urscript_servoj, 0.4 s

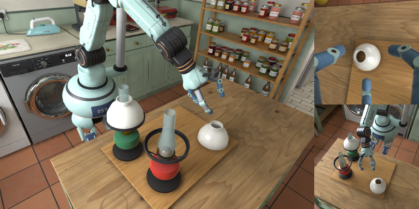R joints -7 18 89 33 35 98, 614 158 241, 48 39 -79, -26 -79 -55, 80, tips 0 -48 147, 42 24 147, -42 24 147. Torso joints 223. Base. Camera 931 -365 633, -62 53 -58, 63 77 4
servoj([-0.1232, 0.3111, 1.5513, 0.5764, 0.6097, 1.7116])
rq_move(111)
set_thumb([0.000, -0.048, 0.147])
set_index([0.042, 0.024, 0.147])
set_middle([-0.042, 0.024, 0.147])
set_torso([0.223])
set_base([0.000, 0.000, 0.0000])

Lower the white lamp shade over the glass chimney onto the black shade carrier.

servoj([-0.1994, 0.4610, 1.5551, 0.8290, 0.5331, 1.8101])
set_thumb([0.000, -0.049, 0.147])
set_index([0.042, 0.025, 0.146])
